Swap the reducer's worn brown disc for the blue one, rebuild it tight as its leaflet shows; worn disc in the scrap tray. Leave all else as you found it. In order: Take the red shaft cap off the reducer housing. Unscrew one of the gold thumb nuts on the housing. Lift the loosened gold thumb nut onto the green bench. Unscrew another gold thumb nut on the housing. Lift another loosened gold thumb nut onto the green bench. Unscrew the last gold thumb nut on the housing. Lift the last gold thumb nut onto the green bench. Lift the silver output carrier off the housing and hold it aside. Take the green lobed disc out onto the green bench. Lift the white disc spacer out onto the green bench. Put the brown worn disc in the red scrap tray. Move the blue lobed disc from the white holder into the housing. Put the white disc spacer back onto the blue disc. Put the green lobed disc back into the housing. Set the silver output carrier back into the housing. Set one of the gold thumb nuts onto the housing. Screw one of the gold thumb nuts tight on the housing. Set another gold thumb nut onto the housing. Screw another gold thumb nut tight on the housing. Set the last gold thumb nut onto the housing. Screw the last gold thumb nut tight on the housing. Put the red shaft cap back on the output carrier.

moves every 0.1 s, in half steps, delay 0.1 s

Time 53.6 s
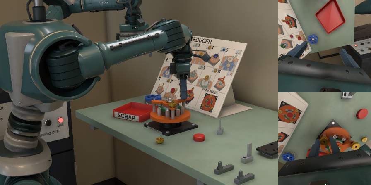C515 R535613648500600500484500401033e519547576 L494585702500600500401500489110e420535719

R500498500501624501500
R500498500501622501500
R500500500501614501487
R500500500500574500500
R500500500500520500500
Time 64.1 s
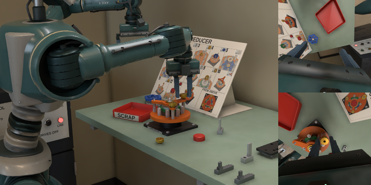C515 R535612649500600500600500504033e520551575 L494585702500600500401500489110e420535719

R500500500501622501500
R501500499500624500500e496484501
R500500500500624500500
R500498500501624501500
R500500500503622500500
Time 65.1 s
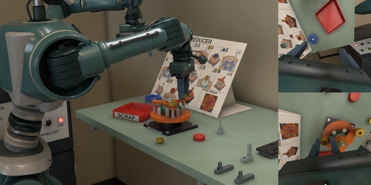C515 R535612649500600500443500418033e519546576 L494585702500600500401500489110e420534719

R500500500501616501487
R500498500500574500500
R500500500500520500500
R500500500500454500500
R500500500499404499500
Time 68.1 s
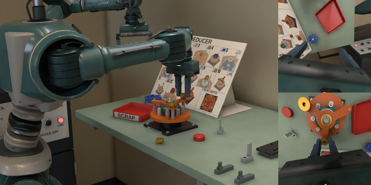C515 R535612649500600501420499560025e520554575 L493585702500600500401500489110e420534719

hold
R503502500499502499510
R503502500499512499508
R501502501500552500500
R499500501500596500500e497490503
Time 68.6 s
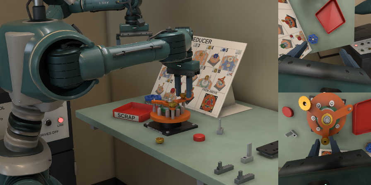C515 R535612649500600500424500565033e520554575 L494585702500600500401500489110e420534719

R497498500500618500500
R500498500503622500500
R500500500503624500500
R500500500501624501500
R500500500501622501500
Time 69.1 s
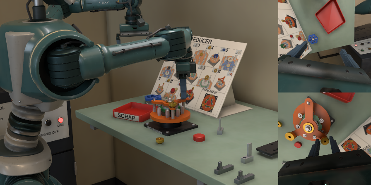C515 R535612649500600500519500598033e520553575 L494585702500600500401500489110e420534719

R500500500501622501500
R500500500501624501500
R500500500503624500500
R500500500501624499500e497484500
R500500500501624501500
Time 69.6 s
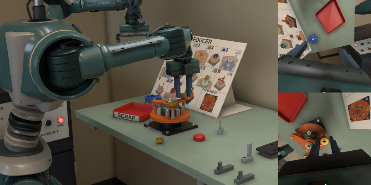C515 R535612649500600500596500527033e520552575 L494585702500600500401500489110e420534719

R500498500501624501500
R500500500501622501500
R500500500501622501500
R500500500501624501500
R500500500500624500500
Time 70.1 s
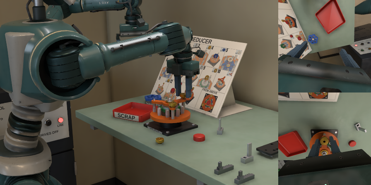C515 R535612649500600500567500425033e519549576 L494585702500600500401500489110e420534719

R500500500500624500500
R500500500503624500500
R500500500503624500500
R499498499501622501500
R500498500501622501500
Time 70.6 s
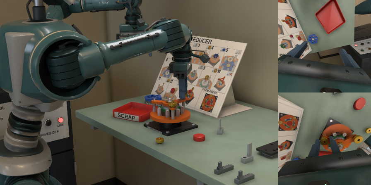C515 R535612649500600500462500407033e519547576 L494585702500600500401500489110e420534719

R500500500501622501500
R500500500501616501487e494484506
R501500499500574500500
R500498500500520500500
R500500500500454500500
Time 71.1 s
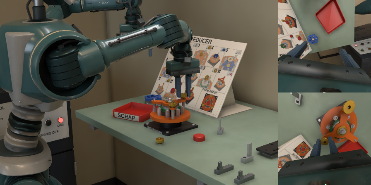C515 R535612649500600500405500469025e518544577 L494585702500600500401500489110e420534719

R500500500499404499500
R500500500499380499492
R500500500499376499500
R499500499499378499500
R499500499499378499500
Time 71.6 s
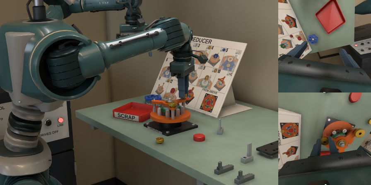C515 R535612649500600500464500407025e519546576 L494585702500600500401500489110e420534719

R499500499497376500500
R499500499497376500500
R499500499499376499500
R497500497497376497500
R499500496497376497500
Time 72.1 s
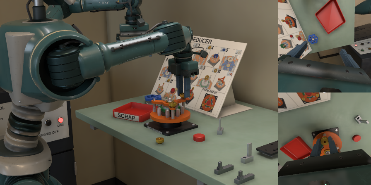C515 R535612649500600501567501426025e520549576 L494585702500600500401500489110e420534719

R499500496496376499500
R500500497496376499500
R500500497496376499500
R500500497497376497500
R501500496497376497500
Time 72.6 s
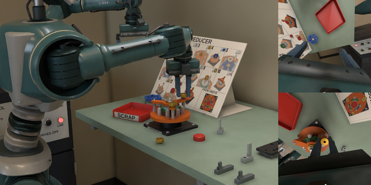C515 R535612649499600501596500528025e520551576 L493585702500600500401500489110e420534719

R501500496497378497500
R501500496497378497500
R503500497499376499500
R503500497499376499500
R503500497497378497500
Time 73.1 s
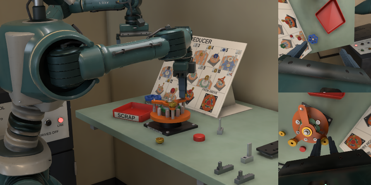C515 R535612649499600501517500598025e520553575 L493585702500600500401500489110e420534719

R501500499497378497500
R501500499499376499500
R503500500499384499500
R503498500499426499500
R501494501499472499500
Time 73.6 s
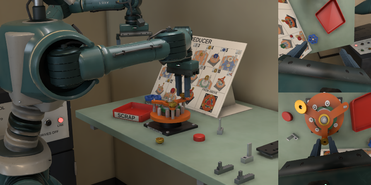C515 R535612649500600500423500564025e520554575 L493585702500600500401500489110e420534719

hold
R501496501500500500500
hold
hold
R499482490501514499500
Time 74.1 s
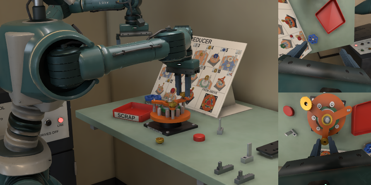C515 R535611649500600500420500560025e520554575 L493585702500600500401500489110e420534719

R496466473501534499500
R489466441501566501500e527470433
R481482408500594503500e532470405
R480494390500610503500
R477500387500614503500
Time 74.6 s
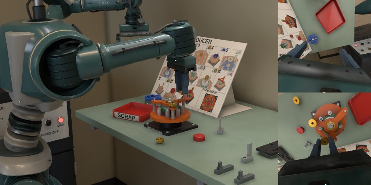C515 R532605634501600500461500592025e525548563 L494586702500600500401500489110e420534719

R477500387500614503500
R478506388500614503500
R480526395500614503500
R481550408500614503500e496508414
R487580436500614503500
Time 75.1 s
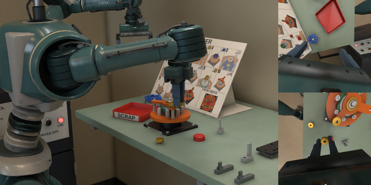C515 R527609606501600500558499581025e528546534 L494585702500600500401500489110e420534719

R493598467500612503500
R496604487499604501500
R499592496500590500500
R499568499501558499500
R500542500501526499500
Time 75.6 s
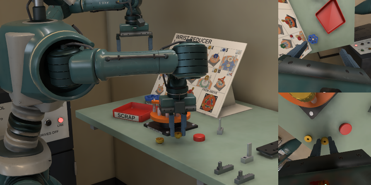C515 R526632600500600500600500504025e529555528 L494585702500600500401500489110e420535719

R501520501
hold
R500508500
hold
R500508500500500500511
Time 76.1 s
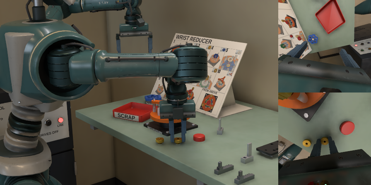C515 R526635600500600500600500498025e529558528 L493585702500600500401500489110e420535719

hold
hold
hold
R500496500
R500480500500504500500
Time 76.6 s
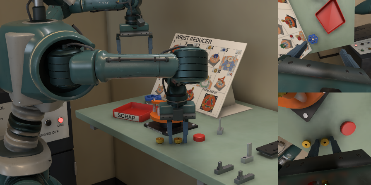C515 R526636600500600500600500498036e529559529 L493585702500600500401500489110e420535719

R501460501500516500500e499472496
R501442501501550501500 Le497496500
R500432500501584501500
R500426500500602500500
R500428500500604500500
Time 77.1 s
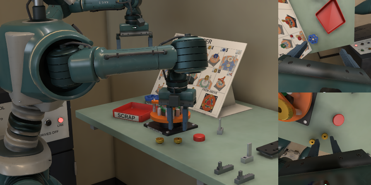C515 R526623600500600501590500457036e528552527 L494585702500600500401500489110e420534719

R500428506499606501500
R500432511500606503500
R497444531501604501500e496460527
R494458548500604500500e499466547
R493478564500604500500e500476565
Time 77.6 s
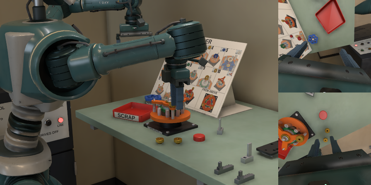C515 R526607604500600501518501402036e527543528 L494585701500600500401500489110e420534719

R493492569500604500500e499484572
R495502571500604500500e496488575
R493506569501602501500e495494571
R495514554501586501500e495498554
R497522534501562501500
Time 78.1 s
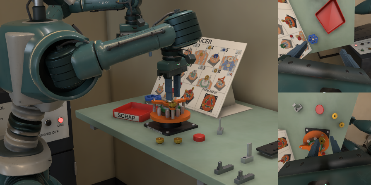C515 R524605622500600500432500426036e526538546 L494585702500600500401500489110e420534719

R500518514501534499500
R500506506
hold
hold
hold
R500510500500502500500
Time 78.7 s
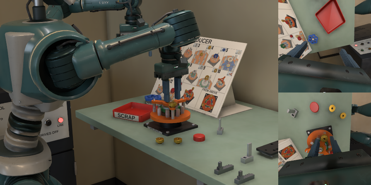C515 R523608625500600500418500442036e526539551 L494585702500600500401500489110e420534719

R500520500500504500500
R500526500499506501500
R503522500500506500484
R501512501
R500504500
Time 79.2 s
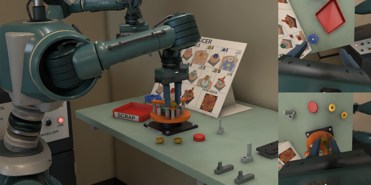C515 R524613625500600500416500446028e526541552 L494585702500600500401500489110e420534719

hold
R500500500500492500500
R500500500500450500500
R500500500500404500490
R500500500499382499500
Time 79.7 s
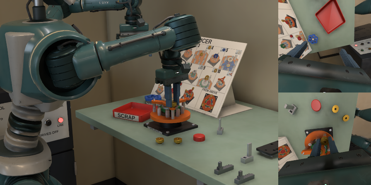C515 R524613625500600500431500428025e527542552 L494585702500600500401500489110e420534719

R499500499499378499500
R499500499499376499500
R499500499499376499500
R499500499499376499500
R499500499499376499500
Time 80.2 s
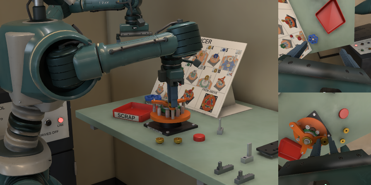C515 R524613625500600501533501406025e528546551 L494585702500600500401500489110e420534719

R499500499499376499500
R499502499499376499500e500502503
R499502499497376497500
R499502499497376497500
R499502499499376499500
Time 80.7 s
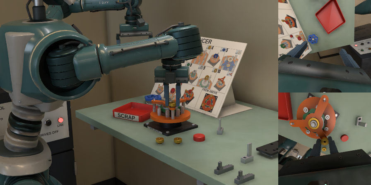C515 R524613625500600501599500489025e528548551 L494585702500600500401500489110e420534719

R499502499499376499500
R499500499499376499500
R499502499499378499500
R499502499499376499500
R499502499499376499500
